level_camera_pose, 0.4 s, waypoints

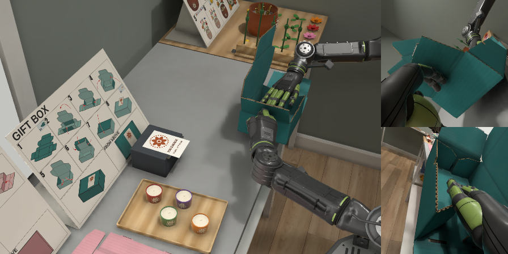R 333 940 1172, -7 89 -45, -63 -39 -68, 26, tips 50 105 74, 26 141 100, 5 153 102, -17 142 101, -41 123 85. L 201 842 957, -18 70 70, -29 64 -71, 76, tips 15 -1 125, 23 -95 125, 5 -89 125, -10 -40 65, -21 -39 58. Base. Camera 948, 1 65 76, 100 -1 0
R583735543493589455437461432026t500500500i500500500m500500500r500500500l500500500 L550710489482570570471564429076t500500500i500500500m500500500r500500500l500500500 B500500500

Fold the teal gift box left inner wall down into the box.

R584738543496589454437462432028t501499501i500502497r499503496l500505491 L555717501480576562468555423037t501472499i500516501m501516498r500500498l501500498
